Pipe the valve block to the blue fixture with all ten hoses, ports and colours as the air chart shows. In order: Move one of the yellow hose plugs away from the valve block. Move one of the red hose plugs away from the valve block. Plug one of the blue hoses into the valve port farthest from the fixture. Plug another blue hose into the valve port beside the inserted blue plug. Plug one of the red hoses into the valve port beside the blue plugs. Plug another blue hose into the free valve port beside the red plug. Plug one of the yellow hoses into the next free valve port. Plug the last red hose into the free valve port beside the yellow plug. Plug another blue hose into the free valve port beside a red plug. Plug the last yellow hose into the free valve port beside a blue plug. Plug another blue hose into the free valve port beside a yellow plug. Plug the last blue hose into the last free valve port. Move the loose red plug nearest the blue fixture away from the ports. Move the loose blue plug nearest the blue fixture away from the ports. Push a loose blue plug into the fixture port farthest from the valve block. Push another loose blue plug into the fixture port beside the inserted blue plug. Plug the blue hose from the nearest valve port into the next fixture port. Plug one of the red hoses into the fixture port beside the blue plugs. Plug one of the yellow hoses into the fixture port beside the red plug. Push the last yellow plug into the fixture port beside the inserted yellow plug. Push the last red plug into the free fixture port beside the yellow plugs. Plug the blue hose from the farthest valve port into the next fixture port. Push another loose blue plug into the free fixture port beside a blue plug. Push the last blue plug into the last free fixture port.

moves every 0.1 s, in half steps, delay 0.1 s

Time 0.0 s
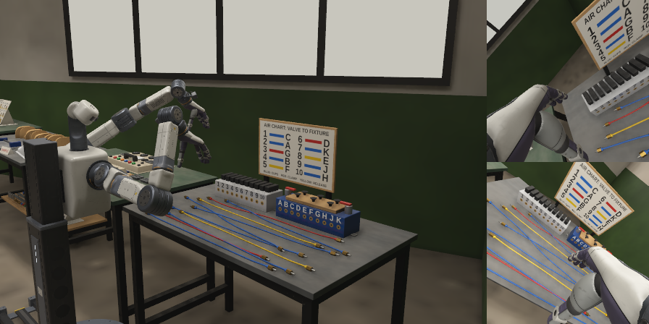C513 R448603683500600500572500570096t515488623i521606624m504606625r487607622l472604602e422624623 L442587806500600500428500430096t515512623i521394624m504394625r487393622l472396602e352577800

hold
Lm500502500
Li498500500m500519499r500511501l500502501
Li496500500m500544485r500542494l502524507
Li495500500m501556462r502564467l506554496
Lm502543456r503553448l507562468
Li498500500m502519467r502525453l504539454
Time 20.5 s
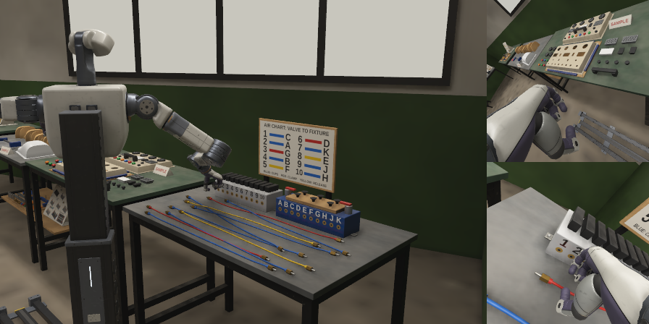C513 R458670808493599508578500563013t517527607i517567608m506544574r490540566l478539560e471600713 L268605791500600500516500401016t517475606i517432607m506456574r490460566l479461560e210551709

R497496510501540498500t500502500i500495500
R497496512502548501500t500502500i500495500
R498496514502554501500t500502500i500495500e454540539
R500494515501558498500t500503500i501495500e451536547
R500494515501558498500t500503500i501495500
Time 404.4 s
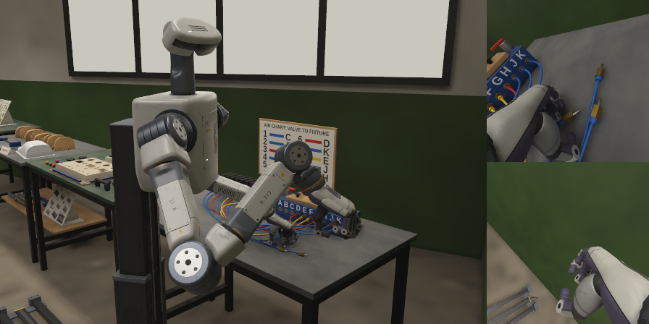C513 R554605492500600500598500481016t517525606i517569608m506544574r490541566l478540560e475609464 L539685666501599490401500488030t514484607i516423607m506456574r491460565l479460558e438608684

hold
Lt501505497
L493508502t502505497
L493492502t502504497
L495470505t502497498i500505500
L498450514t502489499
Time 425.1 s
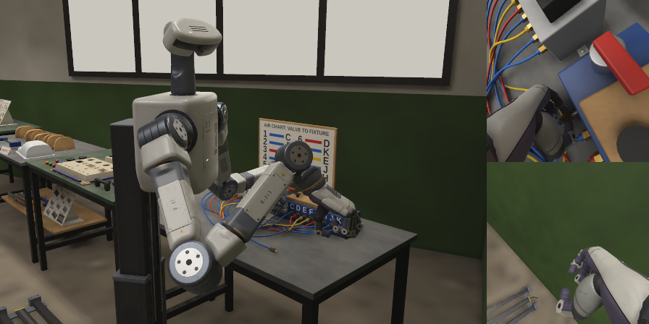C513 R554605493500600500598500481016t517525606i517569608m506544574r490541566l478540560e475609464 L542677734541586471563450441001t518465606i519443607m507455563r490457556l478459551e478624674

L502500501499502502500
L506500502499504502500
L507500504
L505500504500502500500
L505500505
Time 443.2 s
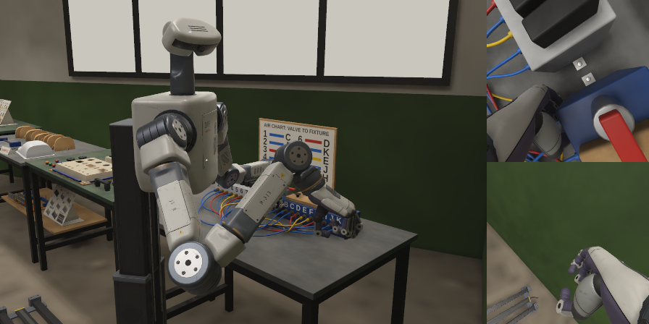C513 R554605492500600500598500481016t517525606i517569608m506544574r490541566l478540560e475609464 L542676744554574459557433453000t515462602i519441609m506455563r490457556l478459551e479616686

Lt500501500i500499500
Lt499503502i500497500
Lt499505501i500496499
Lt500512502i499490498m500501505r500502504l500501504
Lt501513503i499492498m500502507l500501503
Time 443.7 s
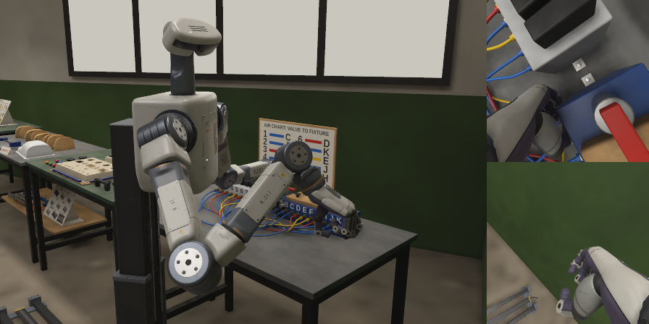C513 R554605493500600500598500481016t517525606i517569608m506544574r490541566l478540560e475609464 L541676744553575460556434450005t515466604i518438610m506455563r490457556l478459551e478616685

Lt502509502i499496499m500501508r500502507l501502506
Lt502501501m500500506l500500503
L500498500m500500505r500500504l500500503
L496494501r500500502l500500502
L482480503r500500502e477498506
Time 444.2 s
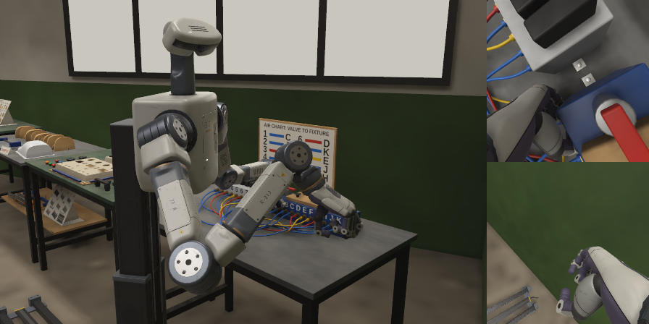C513 R554605493500600500598500481016t517525606i517569608m506544574r490541566l478540560e475609464 L541676744553575460556434450017t517476606i517431608m506456572r490459563l478460557e478616685

L467466499501500502500t500499500r500500502
L459450476512500510500l501500501
L464446444522502519500t500496500i500505500l501501501
L493452415532502528500t500496500
L525464397538504534500i501505500
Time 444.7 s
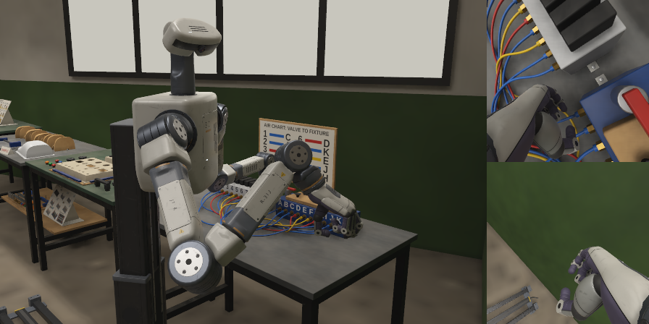C513 R554605493500600500598500481016t517525606i517569608m506544574r490541566l478540560e475609464 L533667739547582467560443444015t517474606i517432608m506457574r490459566l479461559e467619682

L564486393542504537500t501497500i501505500
L587504400542504537500t500498500i500505500
L594514412538504534500t500498500i500505500e593504489
L580520431532502528500t500498500i501505500e593500487
L558530464520502516500t500497500i501505500
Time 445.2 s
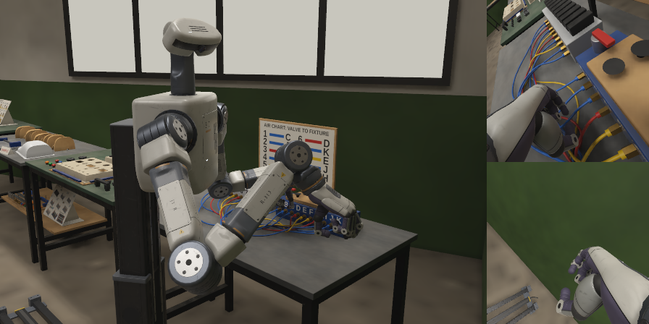C513 R554605493500600499598500481016t517525606i517569608m506544574r490541566l478540560e475609464 L548664714517599500570488429006t517469606i518440608m506457574r490459566l479461559e477623676

L537540494509502507500t500497500i501506500
L525544513t500496500i500505500
L520540518t500496500i500505500
L520524518i500503499
L518510516500500500500t500497500
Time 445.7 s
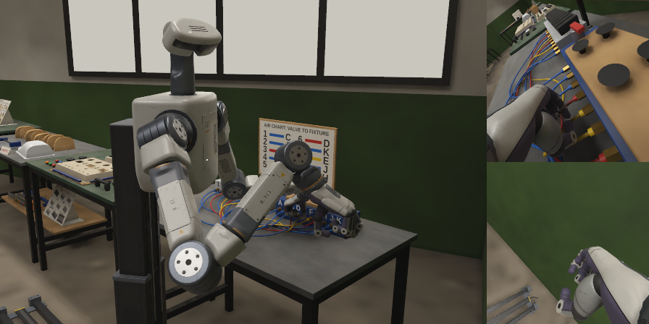C513 R554605493500600500598500481016t517525606i517569608m506544574r490541566l478540560e475609464 L558674713509599509570500428000t518464607i519447609m506457574r490459566l479461559e490622673

L515500515t500497500i501505499
L513500512t500495500
L513502512t500495499i500501499
L515502513t500498498i500502498
L515502513t503488492i503512491m500500499r500500499l500499499
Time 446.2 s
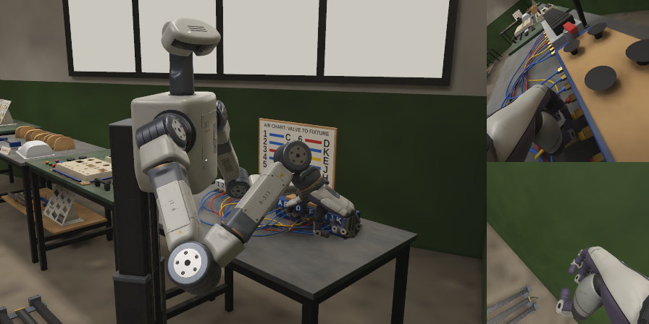C513 R553605492500600500598500481016t517525606i517569608m506544574r490541566l478540560e475609464 L560675715509599509570500428000t516462608i519448609m506457574r490459566l479461559e494621673

Lt505479484i505521483m500500497r500500497l500500498
L514500510t507472478i507527476l501500497
Lm500500497r500500497l501500497
Li507526477m500500497r500500497
Lm500500497l500500498
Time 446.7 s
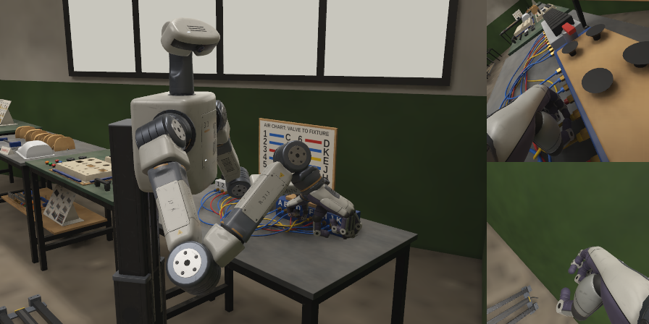C513 R553605492500600500598500481016t517525606i517569608m506544574r490541566l478540560e475609464 L561675716509599509570500428000t515460607i519447609m506456571r490460563l479461556e494621673

Li507527476m500500497r500500497l500500498
Lt507474477m500500497l500500498
Lm500500497r499500497l500499498
L506500502m500500497l500499498
L497494495m500500497r500499498
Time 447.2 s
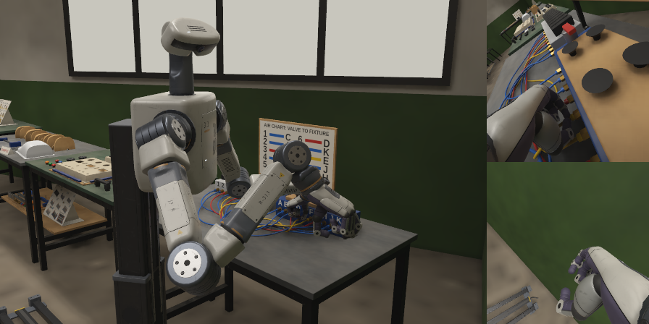C513 R553605492500600500598500481016t517525606i517569608m506544574r490541566l478540560e475609464 L561675715509599509570500429000t515459607i519447609m507456566r491460559l479461553e495621673

L489486487i507527475m500499498l500499499
L481474478m500499498r500499499l500499499
L474462474t507474477m500499499r499499499
L474456474t506475479i506524477r499499499l500499499
L483474485r500499499
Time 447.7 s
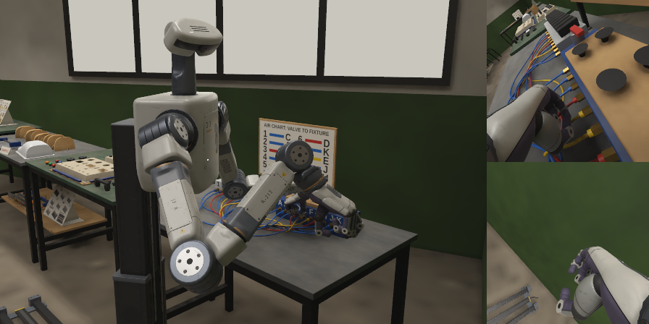C513 R554605493500600500598500481016t517525606i517569608m506544574r490541566l478540560e475609464 L557670712509599509570500428000t516457606i520450607m507455563r490459557l478459551e489623674

Lr500498499
Lt502495497i501505497m500500501r500499501l501500501
Lt502496497m500501504r500501503l501501503
Lt502494496i501506496m500501505r500502504l501502504
L504496493t504483488i503515488m500500501r500500501l500501501
